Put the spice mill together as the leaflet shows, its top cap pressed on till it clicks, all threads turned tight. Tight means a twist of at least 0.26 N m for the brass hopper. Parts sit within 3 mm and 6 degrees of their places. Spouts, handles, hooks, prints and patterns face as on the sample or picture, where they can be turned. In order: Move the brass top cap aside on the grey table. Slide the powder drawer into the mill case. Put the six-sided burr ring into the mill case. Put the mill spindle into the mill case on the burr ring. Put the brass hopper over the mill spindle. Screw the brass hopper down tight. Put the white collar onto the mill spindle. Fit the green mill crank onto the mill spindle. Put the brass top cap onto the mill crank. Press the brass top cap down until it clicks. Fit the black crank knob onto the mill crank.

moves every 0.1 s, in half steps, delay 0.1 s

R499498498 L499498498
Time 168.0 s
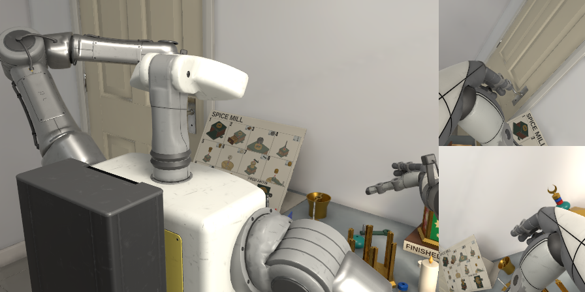C518 R589607503436531570572493569104t509490633i525612635m507613635r489613631e605653386 L476575603562533571575502434104t509510633i525388635m507387635r489387631e383543535

B500502500
B501508500
B502516499
B503525499
L491502504 B503533499
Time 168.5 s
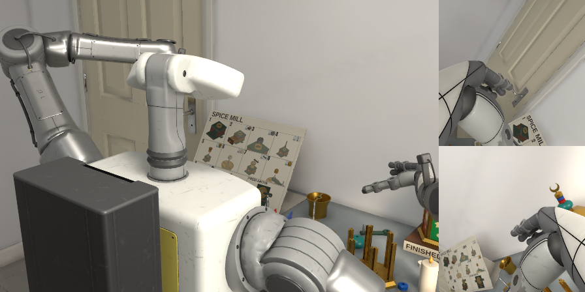C518 R586607505436530570572493569104t509490633i525612635m507613635r489613631e603653388 L474575606562533571575502434104t509510633i525388635m507387635r489387631e381543537

B504540499
B505547498
B506553498
B506557498
B507562498
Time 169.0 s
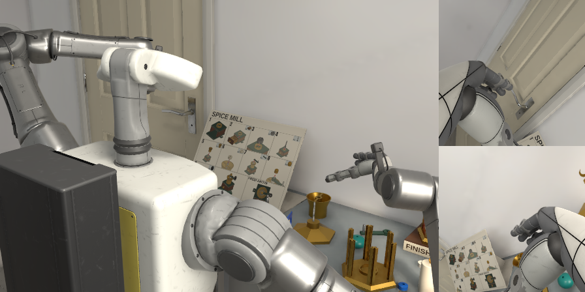C518 R566607525436530571572493568104t509490633i525612635m507613635r489613631e582653408 L455575626563533571574502433104t509510633i525388635m507387635r489387631e361543559

B507566498
R496498500 B507568498
B507569498
B508570497
B508570497
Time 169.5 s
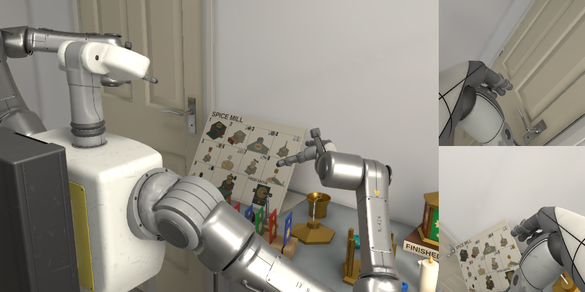C518 R543607548437531571573493568104t509490633i525612635m507613635r489613631e561653428 L432575650563533570574502433104t509510633i525388635m507387635r489387631e341543580

B508569498
B507566498
B507563498
B506559498
B506554498
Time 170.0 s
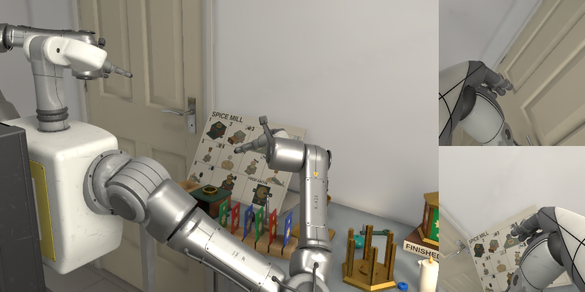C518 R516607575438531572574493567104t509490633i525612635m507613635r489613631e530653458 L406575679564533570573502432104t509510633i525388635m507387635r489387631e312543612

B505548498
B504541498
B504534499
B503526499
B502518500
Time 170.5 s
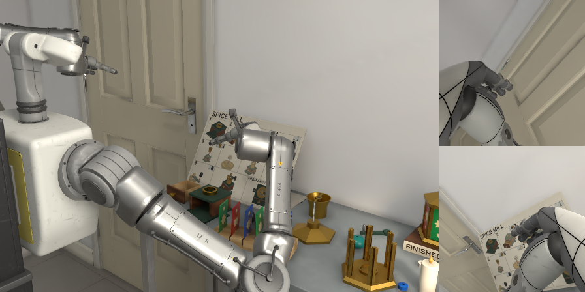C518 R502607590438531572574493567104t509490633i525612635m507613635r489613631e515653472 L393575694564533569573502431104t509510633i525388635m507387635r489387631e298543628

B501510500
hold
hold
hold
hold
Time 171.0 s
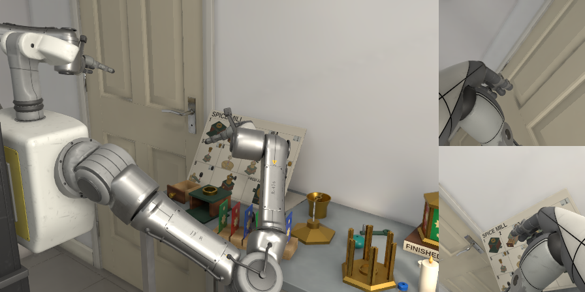C518 R501607591438530572574493567104t509490633i525612635m507613635r489613631e514653474 L391575695564533569573502431104t509510633i525388635m507387635r489387631e296543630

hold
hold
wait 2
E493500
E471502
E439504
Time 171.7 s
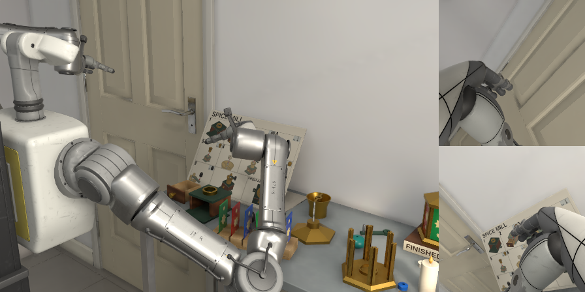C518 R501607591438531572574493567104t509490633i525612635m507613635r489613631e514653474 L391575695564533569573502431104t509510633i525388635m507387635r489387631e296543630

E409506
E392506
E394506
E416505
hold
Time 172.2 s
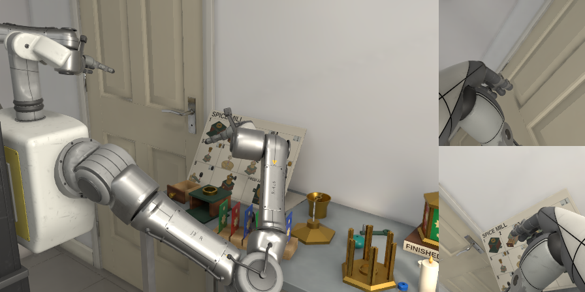C518 R501607591438531572574493567104t509490633i525612635m507613635r489613631e514653474 L391575695564533569573502431104t509510633i525388635m507387635r489387631e296543630

hold
hold
hold
hold
hold
hold
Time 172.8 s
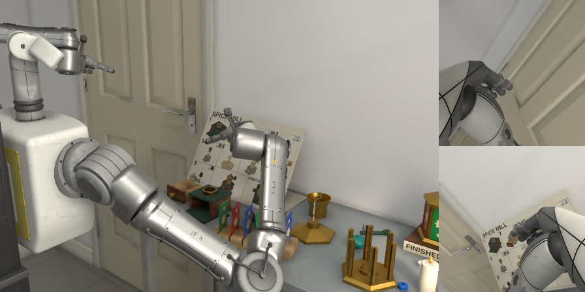C518 R501607591438531572574493567104t509490633i525612635m507613635r489613631e514653474 L391575695564533569573502431104t509510633i525388635m507387635r489387631e296543630

hold
Ri498500500m499490500r500496501
Ri495500500m498463491r499475498
Ri493500500m499442467r499439478
Ri494500499m501450450r500438450
Rm501474461r502463445
Rm501493482
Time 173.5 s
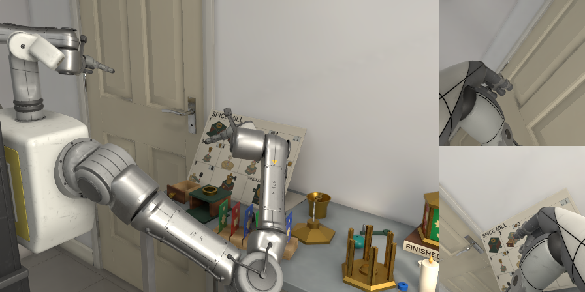C518 R500607591438531572574493567073t509490633i518609635m506550594r488546595e514653474 L391575695564533569573502431104t509510633i525388635m507387635r489387631e296543630

Rm501498493
Rm500500495r501500496
Rm500500496
R495498502499498502500r500500499
R485496508499496506500
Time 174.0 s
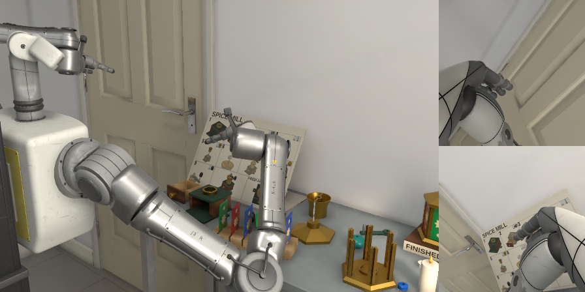C518 R500607591437530572574493567071t509490633i517608636m506547581r490544572e514653474 L391575695564533569573502431104t509510633i525388635m507387635r489387631e296543630

R474494516497494510500
R462494524495490515500
R451492532493486519500e517486544
R440490537489484522500e521480553
R427490540485482526500e522476564
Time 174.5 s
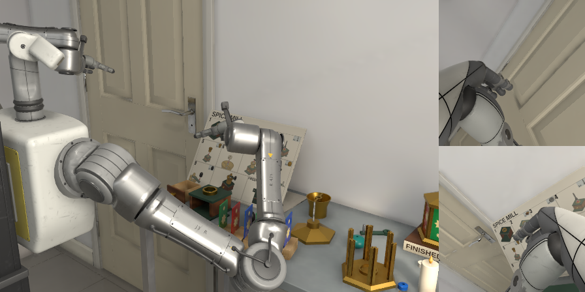C518 R491605598428525565568506573071t509490633i517608636m506547580r489544572e516652481 L391575695564533569573502432104t509510633i525388635m507387635r489387631e296543630

R415490543480480528500e523472576
R403490544475478528500e523464585
R395492542471478528500e521456590
R386498538464478524500e518448596
R380504532458480522500e515434601
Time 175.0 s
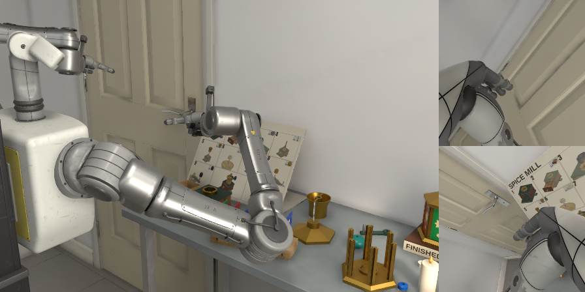C518 R465603609412516545547539579071t509490633i517608636m506547580r489544572e522643502 L391575695564533569573502432104t509510633i525388635m507387635r489387631e296543630

R379510525452484517500e513424602
R381518515446488511500e505414603
R387528507442492505500e497406601
R395538500440498495500e492396598
R410548492439506488500e485386590
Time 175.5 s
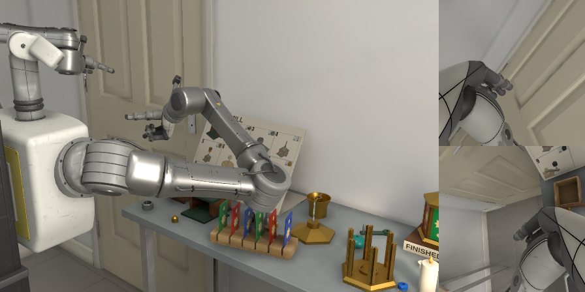C518 R430611614406524525533580550071t509490633i517608636m506547580r489544572e524617534 L391575696564533569573502432104t509510633i525388635m507387635r489387631e296543630

R427556485439516479500e477380584
R450560480442524472500e466376579 Le504500502
R473558482447532467500e458378568
R496548489455542465500e452376557
R514538498464552465500e444372546
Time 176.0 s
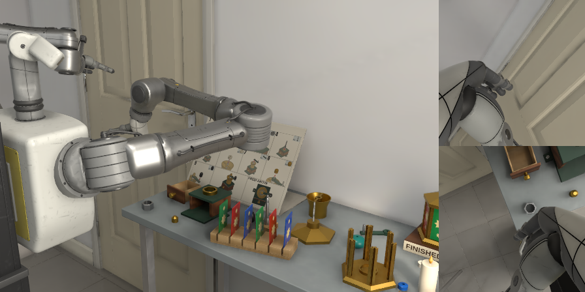C518 R419628611423557528558581495071t509490633i517608636m506547580r489544572e514584554 L391575696564533569573502432104t509510633i525388635m507387635r489387631e296543630

R532528502474558463500e441376534
R546518502481560462500e437382525
R556508503488562461500e434390517
R565498503494562462500e433398510
R568488502501560462500e434408503
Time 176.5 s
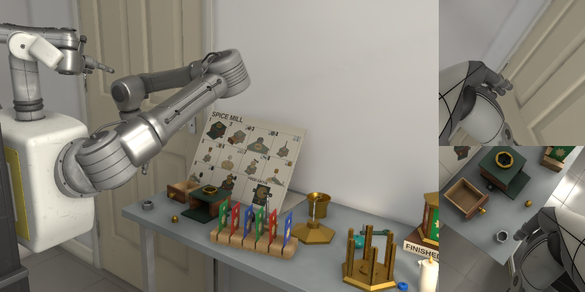C518 R434633613470582548564555447071t509490633i517608636m506547580r489544572e498552559 L391575696564533569573502432104t509510633i525388635m507387635r489387631e296543630

R568478498504554464500e436416498
R571472488506538461500e442426492
R573470469498510454500e449434486
R575468452486482451500e459444480
R570468447477470451500e468454478
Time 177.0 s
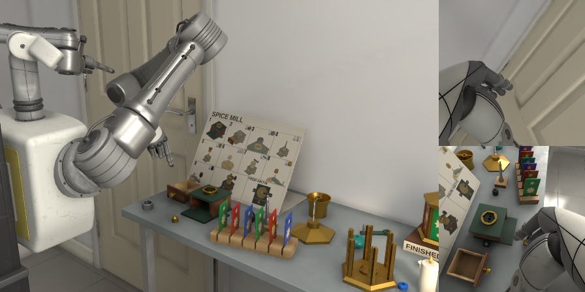C518 R456626608514585552568530433071t509490633i517608636m506547580r489544572e484532555 L391575696564533569573502431104t509510633i525388635m507387635r489387631e296543630

R558472450475470459500e475466483
R541476462480478468500
R528484474486486478500
R514492485490492488500
hold
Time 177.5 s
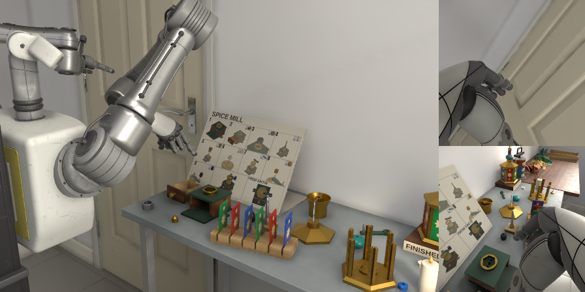C518 R467621599527586542583501444071t509490633i517608636m506547580r489544572e480526551 L391575696564533569573502431104t509510633i525388635m507387635r489387631e296543630

hold
hold
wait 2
R498498495
hold
R500498496
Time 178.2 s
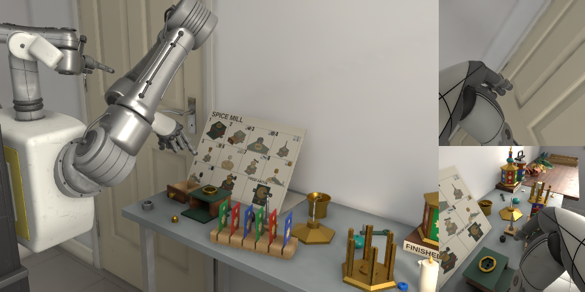C518 R467621599528587541583500444071t509490633i517608636m506547580r489544572e480526551 L391575696564533569573502431104t509510633i525388635m507387635r489387631e296543630

hold
hold
R496518485t501504501i500501500
R490542471496500503500t501508501i499497500
R484564459494498504500t502510501i500494500
R481578453491498505500t502510500i500491500
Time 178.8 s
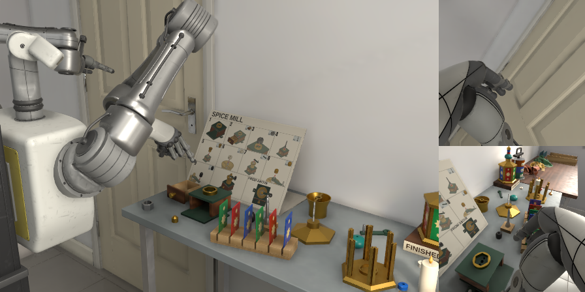C518 R465629594526588540583500445061t510498634i516604636m506547580r489544572e480529555 L391575695564533569573502431104t509510633i525388635m507387635r489387631e296543630

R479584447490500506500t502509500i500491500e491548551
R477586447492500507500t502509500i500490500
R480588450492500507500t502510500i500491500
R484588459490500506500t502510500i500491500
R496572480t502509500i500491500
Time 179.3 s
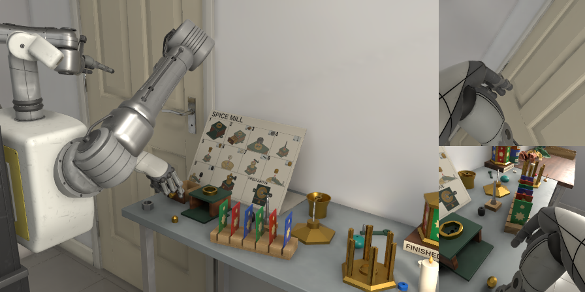C518 R459653581521592532584500445038t512513634i516589636m506547580r489544572e478545570 L391575695564533569573502431104t509510633i525388635m507387635r489387631e296543630

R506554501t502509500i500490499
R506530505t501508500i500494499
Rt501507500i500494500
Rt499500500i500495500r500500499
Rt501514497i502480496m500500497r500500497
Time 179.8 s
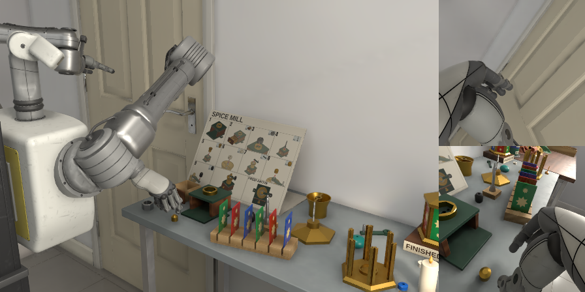C518 R460661582521593531584500445022t514524634i517578636m507547580r489544571e478552574 L391575695564533569573502431104t509510633i525388635m507387635r489387631e296543630

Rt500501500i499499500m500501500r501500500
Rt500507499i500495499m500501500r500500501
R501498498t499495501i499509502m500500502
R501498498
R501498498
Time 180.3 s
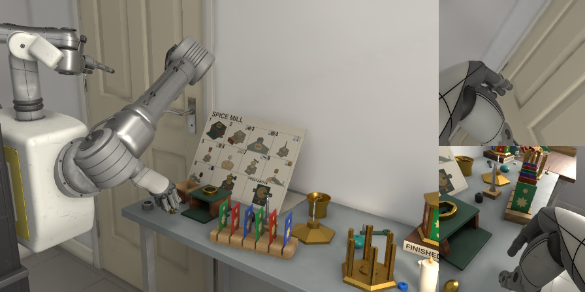C518 R460661582521593531584500445018t515527634i517575635m507547580r489544571e478552573 L391575696564533569573502431104t509510633i525388635m507387635r489387631e296543630

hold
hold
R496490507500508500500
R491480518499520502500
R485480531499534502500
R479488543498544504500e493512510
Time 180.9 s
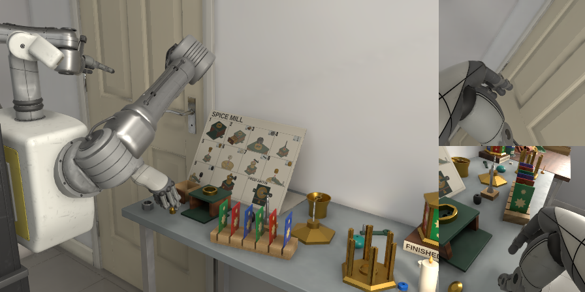C518 R459658585523593529577500437020t514525634i517576636m507547581r489544571e478551573 L391575695564533569573502431104t509510633i525388635m507387635r489387631e296543630

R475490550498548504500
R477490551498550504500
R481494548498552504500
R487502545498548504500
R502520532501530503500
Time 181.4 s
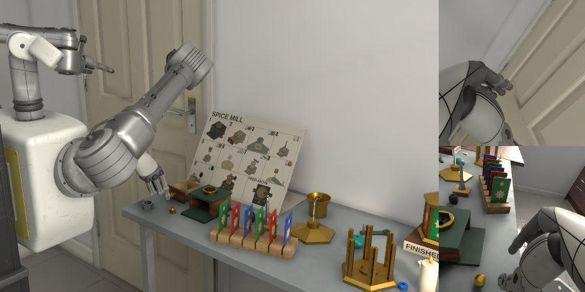C518 R453656598531594513540499408020t514525634i517576636m507547581r489544571e477559577 L391575696564533569573502432104t509510633i525388635m507387635r489387631e296543630

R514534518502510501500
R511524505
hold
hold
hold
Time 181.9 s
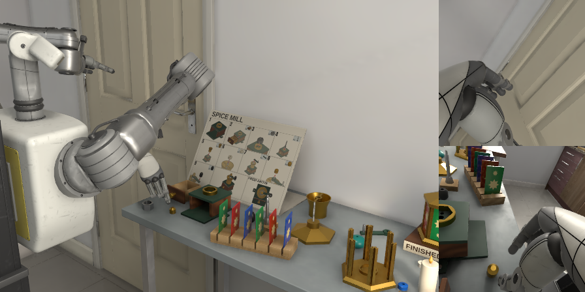C518 R455661602531594510532500405020t514525634i517576636m507547581r489544571e477563579 L391575695564533569573502431104t509510633i525388635m507387635r489387631e296543630

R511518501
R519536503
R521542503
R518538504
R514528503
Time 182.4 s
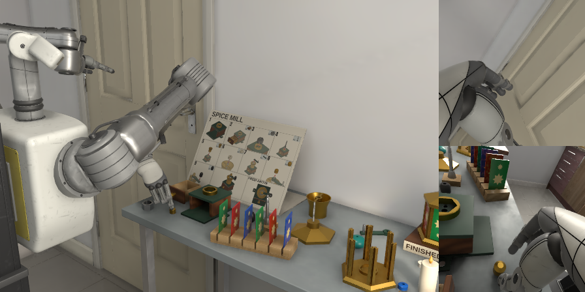C518 R459669603531594510532500405020t514525634i517576636m507547581r489544571e479569580 L391575696564533569573502431104t509510633i525388635m507387635r489387631e296543630

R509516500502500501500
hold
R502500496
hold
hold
